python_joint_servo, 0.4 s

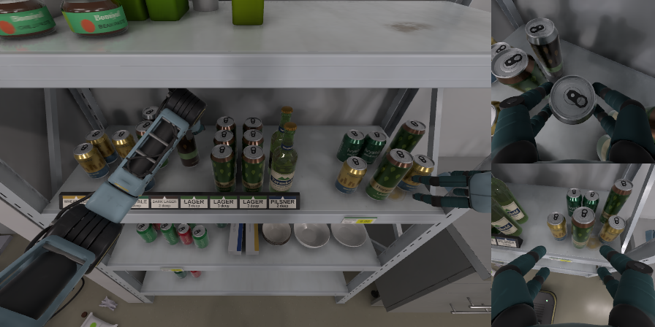R joints -7 35 44 137 60 -99 87, 417 -403 207, 70 9 -71, 14 -99 0, 75, tips 19 -46 131, 19 46 131, -19 46 131, -19 -45 131. L joints 54 13 -37 78 3 -92 145, 682 196 154, 62 32 -72, 47 -88 1, 52, tips 19 33 130, 19 -35 131, -19 -36 131, -19 35 131. Torso joints 934. Base. Head 0 45. Camera 136 -1 556, 70 0 -71, 0 -100 0
right.servo_j([-0.119, 0.611, 0.771, 2.392, 1.042, -1.724, 1.517])
right.gripper.move(0.075)
right.move_thumb(0.019, -0.046, 0.131)
right.move_index(0.019, 0.046, 0.131)
right.move_middle(-0.019, 0.046, 0.131)
right.move_ring(-0.019, -0.045, 0.131)
left.servo_j([0.946, 0.219, -0.650, 1.359, 0.050, -1.604, 2.523])
left.gripper.move(0.052)
left.move_thumb(0.019, 0.033, 0.130)
left.move_index(0.019, -0.035, 0.131)
left.move_middle(-0.019, -0.036, 0.131)
left.move_ring(-0.019, 0.035, 0.131)
torso.move(0.934)
base.move(0.000, 0.000, 0.000)
head.move(-0.001, 0.786)

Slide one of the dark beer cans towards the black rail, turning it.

right.servo_j([-0.121, 0.609, 0.774, 2.393, 1.044, -1.724, 1.515])
right.move_index(0.019, 0.045, 0.131)
left.servo_j([1.003, 0.083, -0.670, 1.218, -0.128, -1.811, 2.790])
left.gripper.move(0.037)
left.move_thumb(0.019, 0.016, 0.127)
left.move_index(0.019, -0.007, 0.123)
left.move_middle(-0.019, -0.008, 0.124)
left.move_ring(-0.019, 0.008, 0.124)
head.move(0.001, 0.786)
